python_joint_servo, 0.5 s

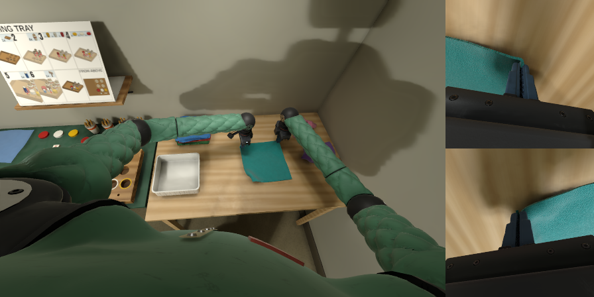R joints 34 23 -45 79 38 -90 -77, 809 -172 830, 0 0 -100, -93 -35 0, 3. L joints 49 26 -79 87 53 -79 -7, 727 35 828, 0 0 -100, 93 37 0, 3. Torso joints 932. Base. Camera 135 16 1678, 53 13 -84, 23 -97 0
right.servo_j([0.585, 0.405, -0.787, 1.373, 0.666, -1.570, -1.339])
right.gripper.move(0.003)
left.servo_j([0.849, 0.451, -1.386, 1.513, 0.922, -1.384, -0.130])
left.gripper.move(0.003)
torso.move(0.932)
base.move(0.000, 0.000, 0.000)

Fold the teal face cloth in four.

right.servo_j([0.649, 0.346, -0.791, 1.256, 0.664, -1.553, -1.358])
right.gripper.move(0.000)
left.servo_j([0.890, 0.438, -1.381, 1.417, 0.966, -1.359, -0.235])
left.gripper.move(0.000)
